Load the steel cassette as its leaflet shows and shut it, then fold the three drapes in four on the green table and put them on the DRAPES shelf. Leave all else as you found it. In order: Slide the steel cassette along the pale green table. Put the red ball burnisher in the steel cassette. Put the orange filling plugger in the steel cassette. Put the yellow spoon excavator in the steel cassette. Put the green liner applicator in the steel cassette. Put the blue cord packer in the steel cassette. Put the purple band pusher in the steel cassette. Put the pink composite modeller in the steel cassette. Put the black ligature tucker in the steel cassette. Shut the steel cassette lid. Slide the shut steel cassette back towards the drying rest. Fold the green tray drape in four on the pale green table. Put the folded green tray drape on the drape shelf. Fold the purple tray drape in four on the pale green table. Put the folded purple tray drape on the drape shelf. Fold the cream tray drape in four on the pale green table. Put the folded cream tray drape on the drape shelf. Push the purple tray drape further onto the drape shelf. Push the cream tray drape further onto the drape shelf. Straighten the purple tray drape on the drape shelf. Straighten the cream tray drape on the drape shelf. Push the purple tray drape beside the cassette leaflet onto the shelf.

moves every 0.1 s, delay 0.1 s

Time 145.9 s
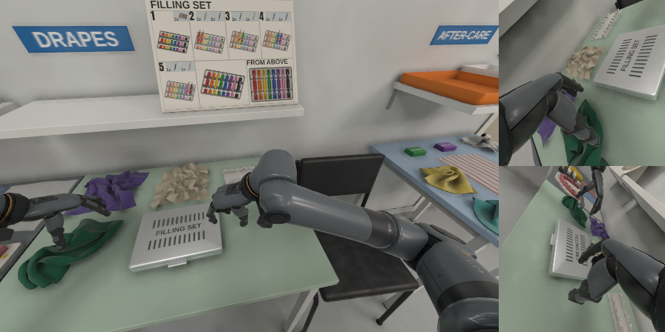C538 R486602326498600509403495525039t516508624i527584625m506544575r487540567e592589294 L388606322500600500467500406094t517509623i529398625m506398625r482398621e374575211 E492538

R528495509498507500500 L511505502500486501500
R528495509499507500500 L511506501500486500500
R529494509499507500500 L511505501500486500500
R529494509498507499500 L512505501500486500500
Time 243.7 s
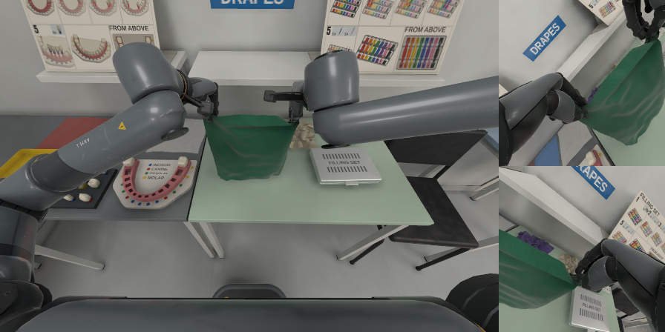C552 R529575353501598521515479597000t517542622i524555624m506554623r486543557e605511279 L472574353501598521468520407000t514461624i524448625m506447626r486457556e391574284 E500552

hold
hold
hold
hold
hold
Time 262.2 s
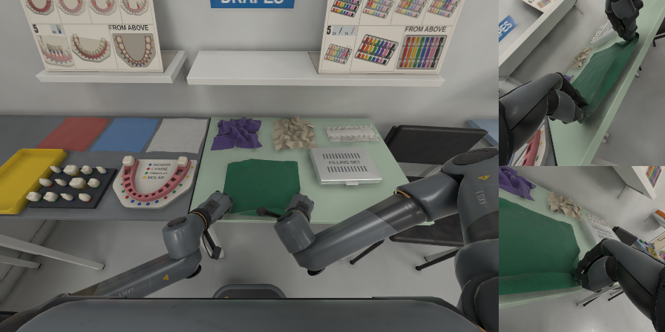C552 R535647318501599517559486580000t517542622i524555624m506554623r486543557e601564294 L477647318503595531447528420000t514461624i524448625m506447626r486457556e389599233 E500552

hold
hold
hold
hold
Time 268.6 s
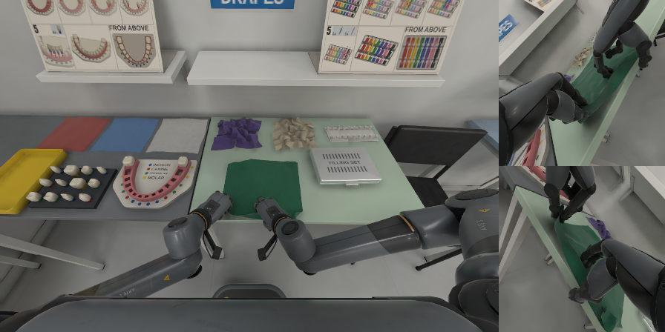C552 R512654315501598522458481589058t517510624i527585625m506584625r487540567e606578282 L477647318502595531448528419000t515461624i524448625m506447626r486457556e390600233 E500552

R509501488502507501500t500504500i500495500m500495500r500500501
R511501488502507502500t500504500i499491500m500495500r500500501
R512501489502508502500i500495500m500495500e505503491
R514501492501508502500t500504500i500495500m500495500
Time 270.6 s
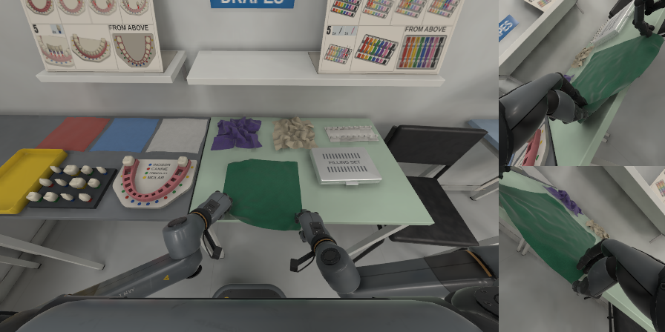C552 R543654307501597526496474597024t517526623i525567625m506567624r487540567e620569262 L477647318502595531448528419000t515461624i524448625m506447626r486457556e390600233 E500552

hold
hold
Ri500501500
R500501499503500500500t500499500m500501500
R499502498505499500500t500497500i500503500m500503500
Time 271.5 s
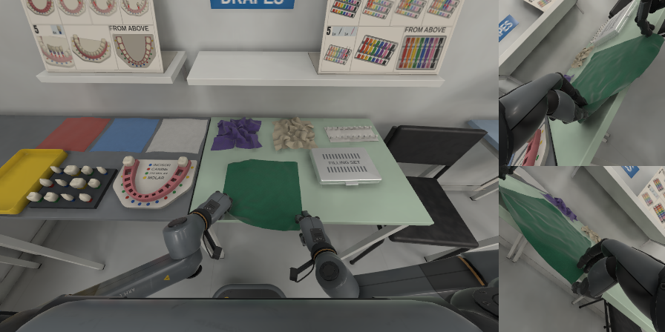C552 R543656306502592539495461592030t517523623i526570625m506570624r487540567e619573261 L477647318502595531448528419000t515461624i524448625m506447626r486457556e390600233 E500552

R497506494517498498500t500495500i500505500m500505500
R496506495517498498500t500498500i500502500m500502500
R496506497517498498500t500495500i501506500m500505500
R496507499517499498500t500498500i500502500m500502500e486523503
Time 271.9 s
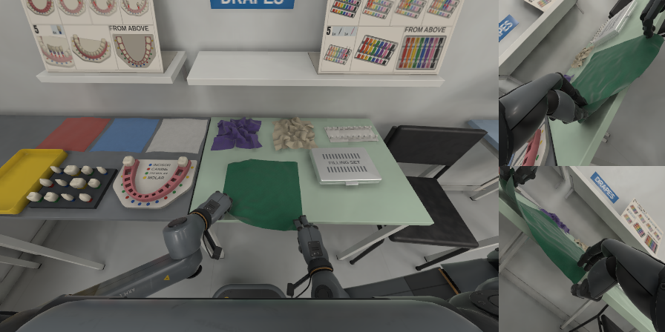C552 R542658304504579561491439579039t517519623i526575625m506575624r487540567e615582260 L477647318502595531448528419000t515461624i524448625m506447626r486457556e390600233 E500552

R496507500517499498500t500494500i501506500m500506500
R495506501517499498500t500498500i500501500m500502500
R496506503515499498500t500494500i500505500m500505500
R496504506513499498500
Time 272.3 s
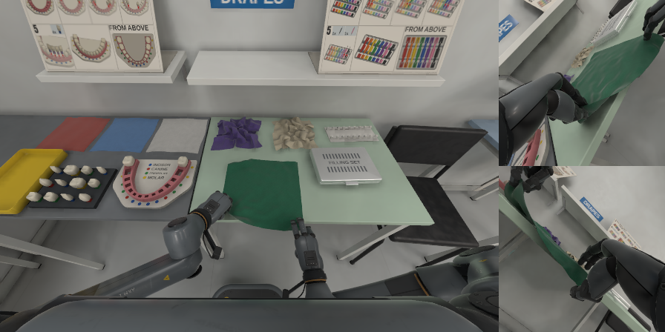C552 R540660305505560580488421561048t517515623i526579625m506580624r487540567e609592260 L477647318502595531448528419000t515461624i524448625m506447626r486457556e390600233 E500552

R497500510m500503500
R498497514502500500500t500504500i500496500m500497500
R499491513i500498500m500498500
R499488508t501509500i500497500m500497500r500500498
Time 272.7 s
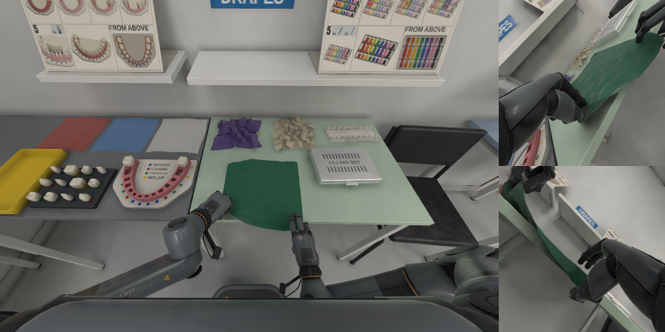C552 R539659310505553585486416553051t517513624i527580625m506581624r487540567e605596261 L477647318502595531448528419000t515461624i524448625m506447626r486457556e390600233 E500552

R500487502t500504500i500497500m500496500r500499500
R501488499t500504500i500495500m500492500r500500501
R501491499t500503500i500495500m500495500r500500501e503494503
R501494499t500503500i500495500m500495500
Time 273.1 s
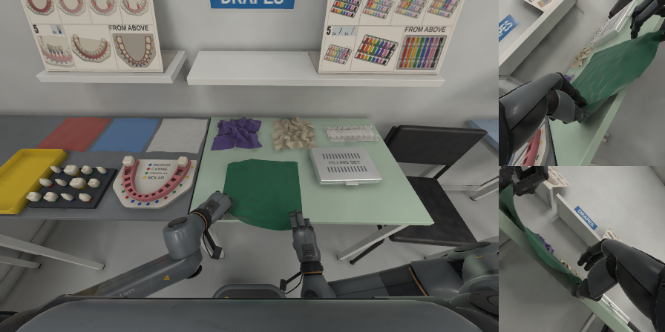C552 R539654311505553585487416553040t517519624i526576625m506575624r487540567e608593262 L477647318502595531448528419000t515461624i524448625m506447626r486457556e390600233 E500552

R500497500t500503500i500495500m500496500
Rt500501500i500499500m500499500
Rt500507499i500497499m500497499r500500498
Rt500501500i500499500m500499500r500500499
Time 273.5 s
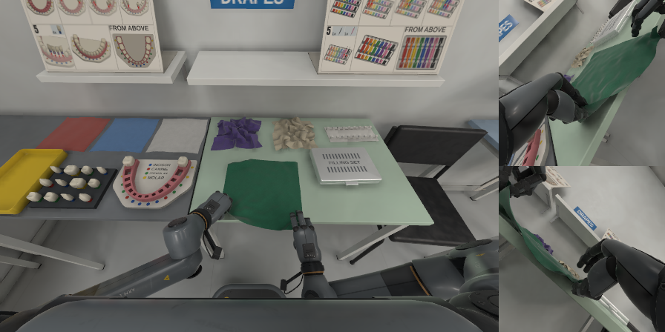C552 R539653311505553585486416553033t517522624i526572625m506571624r487540567e608592263 L477647318502595531448528419000t515461624i524448625m506447626r486457556e390600233 E500552

Rt500505499i500496499m500497499
Rt500498500i500501500m500500501r500500501
Ri500500501
Ri500501501
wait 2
R501499499500500499500t500503501i500496500m500496500
Rt500502500i500497499m500498499
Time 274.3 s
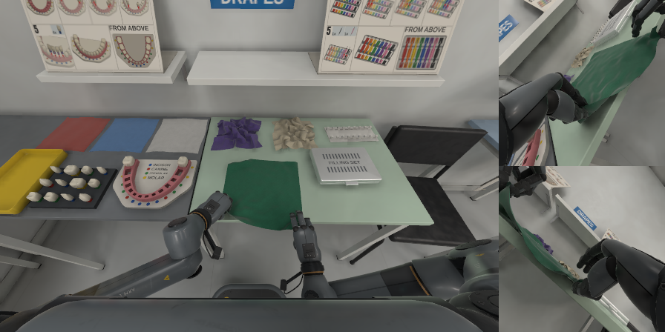C552 R539653311505553585486416553030t517523623i526570625m506570625r487540567e608592263 L477647318502595531448528419000t515461624i524448625m506447626r486457556e390600233 E500552

Rt500507499i500495499m500496499r500500498
Rt500504500i500495500m500495500r500500501
Rt500503500r500500501
Rt500502500i500497500r500500501
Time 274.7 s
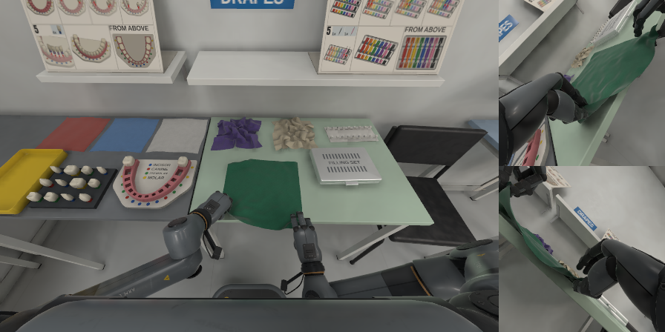C552 R539652310506553585486416553020t517528623i525565624m506566624r487540566e608592263 L477647318502595531448528419000t515461624i524448625m506447626r486457556e390600233 E500552

Rt500501500
Rt500507499i500496499m500496499r500500498
Rt500500501i500501500m500499500r500500499
Rt500504499i500498500m500497499
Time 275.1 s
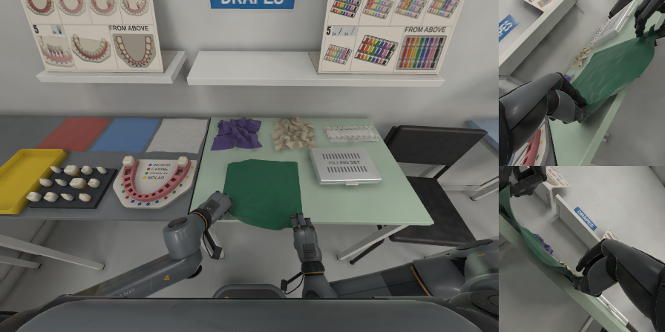C552 R539652310506553585486416553012t517532623i525561624m506561624r487540566e608592263 L477647318502595531448528419000t515461624i524448625m506447626r486457556e390600233 E500552

R501500500t500500501m500498500r500500501
R501501499t500504500i500496500m500495500
R501502498i500496500
R500502498t500505500i500496500m500496500
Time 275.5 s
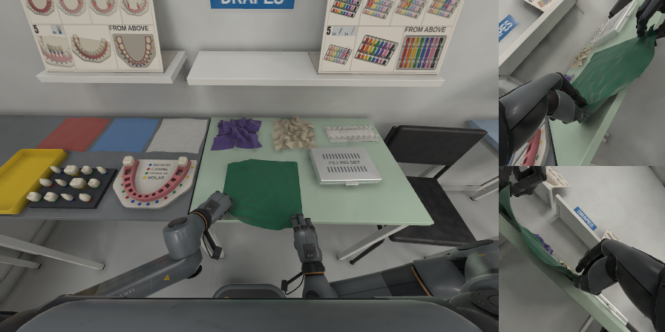C552 R539653310505553585486416553008t517534624i525559624m506557624r487540566e608592263 L477647318502595531448528419000t515461624i524448625m506447626r486457556e390600233 E500552

Rt500504500i500496500m500495500
Rt500504500i500496500
Rt500504500i500496500m500495500
Rt500505500i500495500m500495500
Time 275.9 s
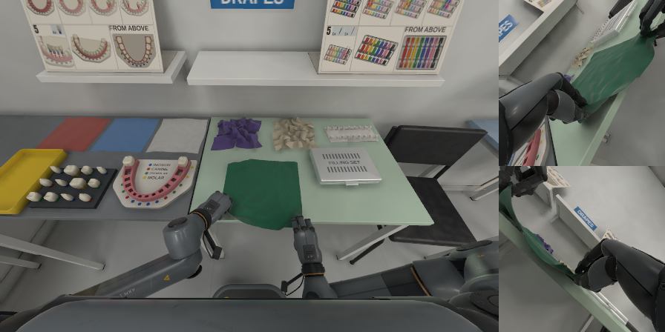C552 R539653310505553585486416553000t517538624i524555625m506552625r487540567e608592262 L477647318502595531448528419000t515461624i524448625m506447626r486457556e390600233 E500552

Rt500506500i499495500m500495500
Rt500507500i499493499
Rt501509497i500494498m500496498
Rt502517495i499491497m500492496r500500497
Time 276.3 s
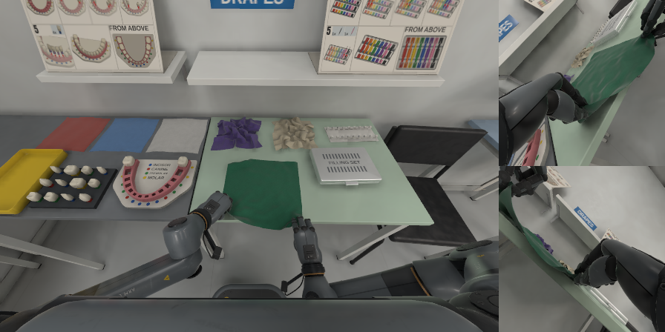C552 R539653310505553585486416553000t516538626i524553626m506550626r487540567e608592262 L477647318502595531448528419000t515461625i524448625m506447626r486457556e390600233 E500552

Rt503522491i499488495m500489494
Rr500500497
Rr500500497
Rr500500497
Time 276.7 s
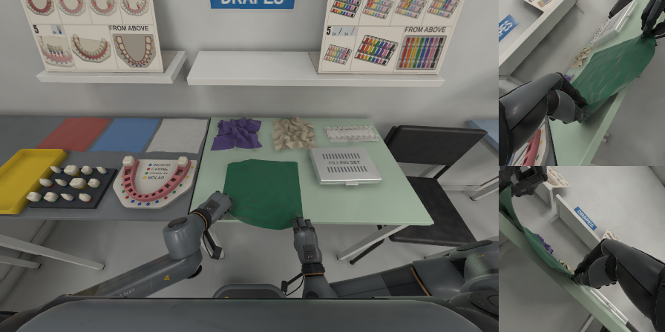C552 R539653310506553585486416553000t515539625i524552625m506549625r487540563e608592262 L477647318502595531448528419000t515461625i524448625m506447626r486457556e390600233 E500552

Rr500500497
Rr500500497
hold
Rr500501497
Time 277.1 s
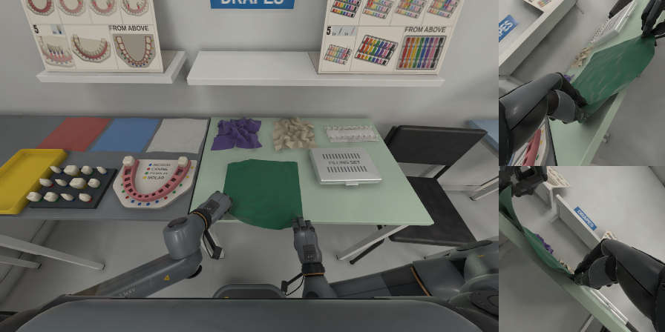C552 R539653310506553585486416553000t515539625i524552625m506548625r487540560e608592262 L477647318502595531448528419000t515461625i524448625m506447626r486457556e390600233 E500552

hold
hold
Rr500501499
hold
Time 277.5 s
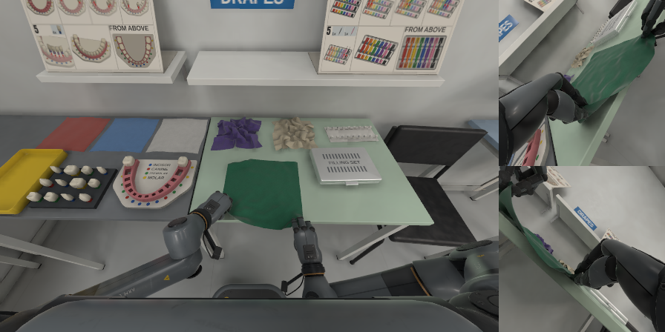C552 R539653310506553585486416553000t515539625i524552625m506548625r487541557e608592262 L477647318502595531448528419000t515461625i524448625m506447626r486457556e390600233 E500552

Rr500502499
hold
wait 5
R500496501499500500500 L500497501499500500500
R500492502497501500500 L500493503498499500500
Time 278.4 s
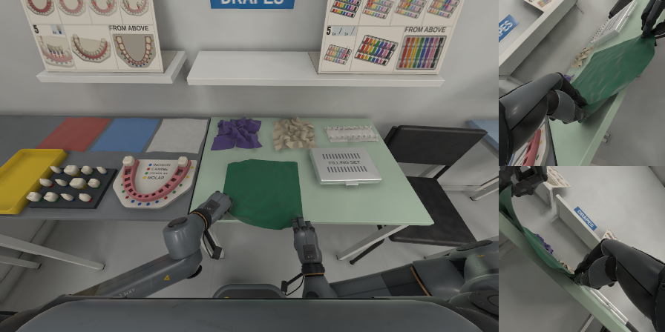C552 R539653310505553585486417553000t515539625i524552625m506548625r486543556e608592262 L477647318502595531448528419000t515461625i524448625m506447626r486457556e390600233 E500552

R501488505495501501500 L500490505498498500500
R501484507494501501500 L500487506498498500500
R501481511492501501500 L501484509497498500500
R502478513491501501500 L501482513496497500500
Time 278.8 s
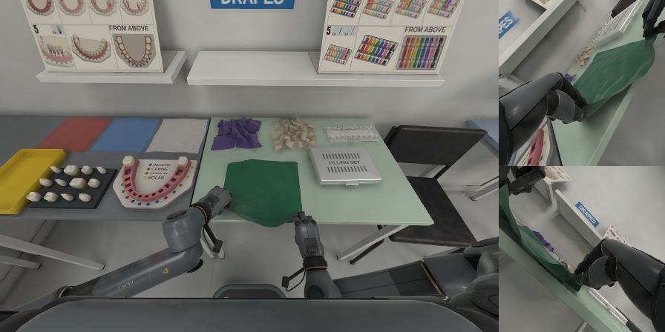C552 R540647312506560580487421560000t515539625i524552625m506549625r486543556e611587263 L477643320502596528450525417000t515461625i524448625m506447626r486457556e389599236 E500552

R502477516490501501500e512474505 L502482515496496500500
R502478518490501501500e510474506 L502483516496496501500
R503479520490501501500 L502483518496497501500e503499527
R503480521490501501500 L501485520496497500500
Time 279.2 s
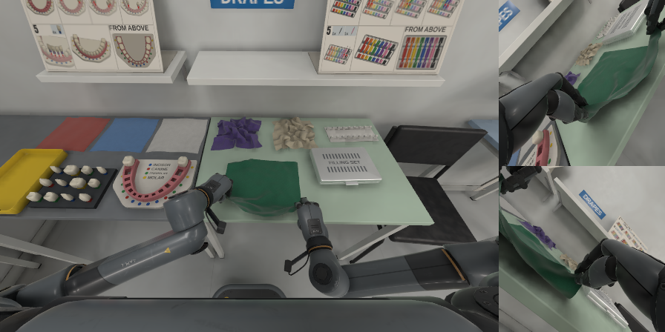C552 R541638319506572570490431572000t515539625i524552625m506549625r486543556e616576265 L477635327500598522455520413000t515461625i524448625m506447626r486457556e391600245 E500552

R503482522491501501500 L501487521496497500500
R503484524491502501500 L502488522496497500500
R503487525490502501500 L502490524496496500500
R503488526490501501500 L502492525496496500500
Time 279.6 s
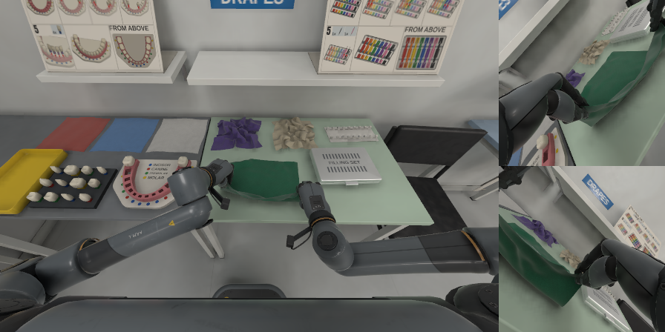C552 R542631329506581558492442581000t515539624i524552625m506549625r486543556e619567266 L478629336499599516459514410000t515461625i524448625m506447626r486457556e393600257 E500552

R503490527490501502500 L502494526496497500500
R504492528490501502500e499483508 L502496526496497500500
R504495528490501501500e497485511 L502499526496496500500
R504498528491501501500e495490512 L502501526497496500500
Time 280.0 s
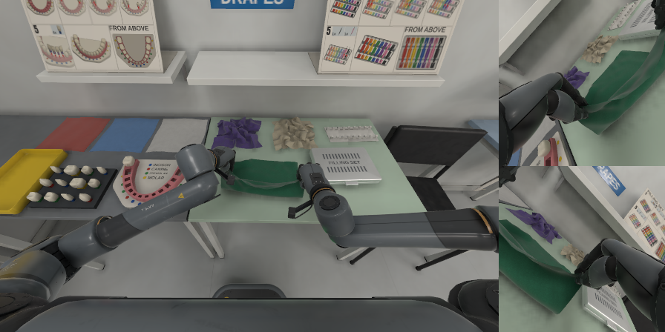C552 R543628340505589545495456589000t515540624i524552625m506549625r486543556e620559268 L479627347499600510464508407000t515461625i524448625m506447626r486457556e398600267 E500552

R504500528491502501500 L502503527497497500500
R504502528490502501500 L502505526496497501500
R504505527490501501500 L502507525496496501500
R504507526490501501500 L502509525497496500500
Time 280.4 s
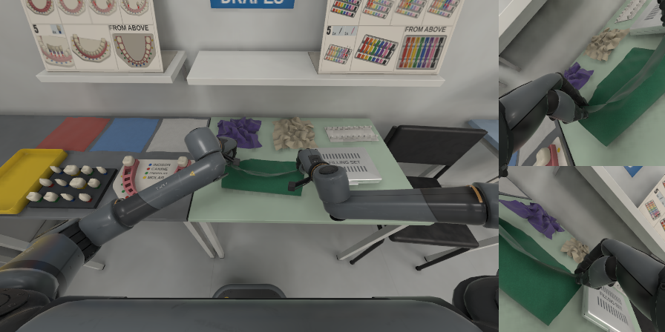C552 R545628352504595531497469595000t515540624i524552625m506549625r486543556e618555273 L480629359498600503469502405000t515461625i524448625m506447626r486457556e404599276 E500552

R503509526490501501500 L502511524497497500500
R503511525490501501500e489497518 L502512523496497500500
R503513523490501501500 L502514522496496500500
R503515522491502501500 L501516520497496500500
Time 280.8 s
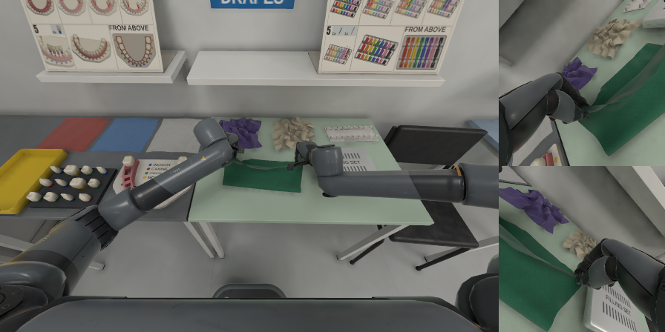C552 R546633362503599515499485599000t515540624i524552625m506548625r486543556e614554280 L480634369498600497475496403000t515461625i524448625m506447626r486457556e411598283 E500552

R502517520491502501500 L501517518497497500500
R501518518490501501500 L501518517497497500500
R501519517490501501500 L500519515497496500500
R501520515491501501500 L500519514497496500500
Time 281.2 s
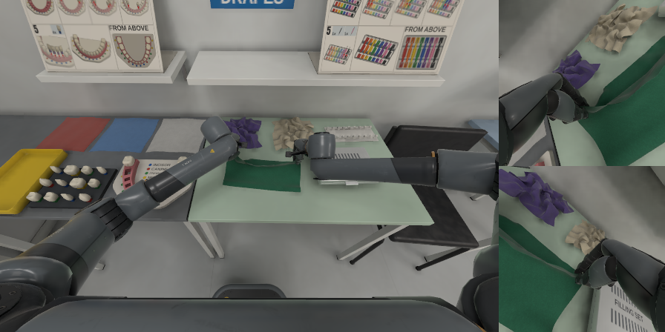C552 R547641371501600500501500600000t515540624i524552625m506548625r486543556e608556288 L481642377498600491480491402000t515461625i524448625m506447626r486457556e418598288 E500552

R500518512493501501500 L500518510497497500500e510497508
R500515508494501501500 L500514507498498500500
R500511505495501500500 L500510505498498500500
R500507503496501500500 L500507503
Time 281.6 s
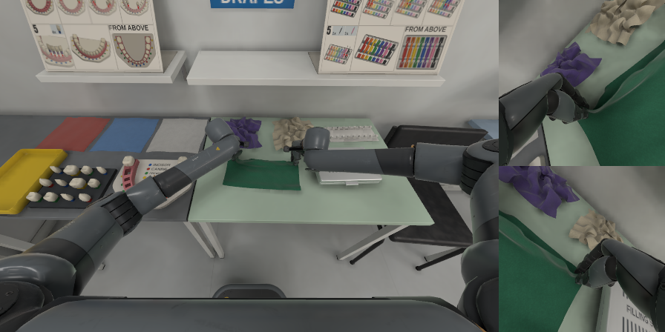C552 R547649375499599489502511599000t515540624i524552625m506548625r486543556e602558294 L481649381499599487484486402000t515461625i524448625m506447626r486457556e423597291 E500552

R500504501
R500501500 L500501500
hold
hold
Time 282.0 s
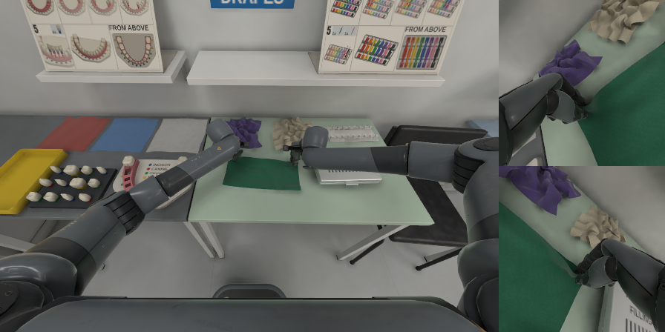C552 R547650375499599486503514599000t515540624i524552625m506548625r486543556e600559295 L481650382499599486485486402000t515461625i524448625m506447626r486457556e424597291 E500552

hold
hold
hold
hold
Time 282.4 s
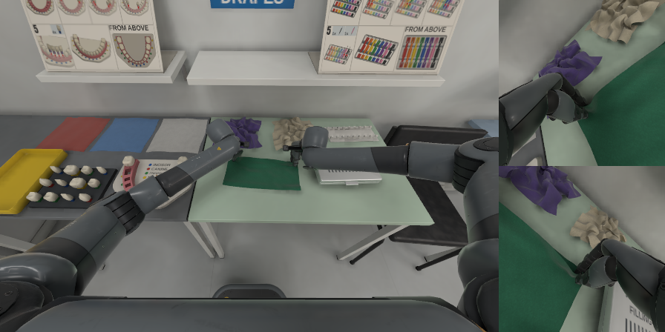C552 R547650375499599486503514599000t515540624i524552625m506548625r486543556e600559295 L481650381499599486485486402000t515461625i524448625m506447626r486457556e424597291 E500552

hold
hold
hold
hold
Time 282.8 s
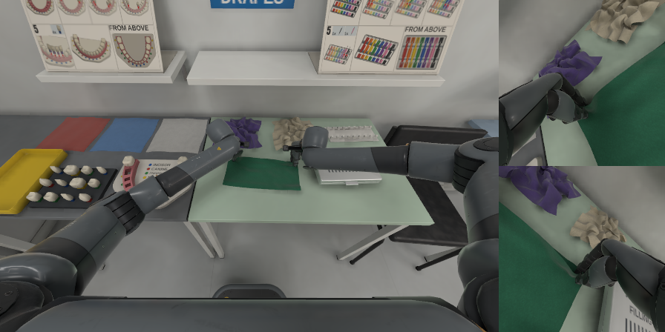C552 R547650375499599486503514599000t515540624i524552625m506548625r486543556e600559295 L481650381499599486485486402000t515461625i524448625m506447626r486457556e424597291 E500552

hold
hold
hold
hold
